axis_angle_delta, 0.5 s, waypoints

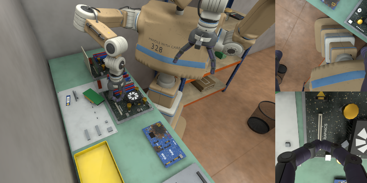R 376 -152 84, 1 0 -100, -82 58 -1, 0, tips 0 -6 146, 0 6 147. L 279 154 352, 0 0 -100, 0 -100 0, 126, tips 0 75 146, 0 -74 147. Base. Camera 846 180 719, -64 -30 -71, -45 89 3

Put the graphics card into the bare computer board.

right position: 0.0 0.0 0.0; rotation: -0.87 0.47 0.11 0.2; thumb: 0.0 0.2 -0.3; index: 0.0 -0.6 -0.3
left position: 0.0 0.0 0.0; rotation: -0.09 1.00 -0.03 0.1
base: -1.1 0.4 -6.0
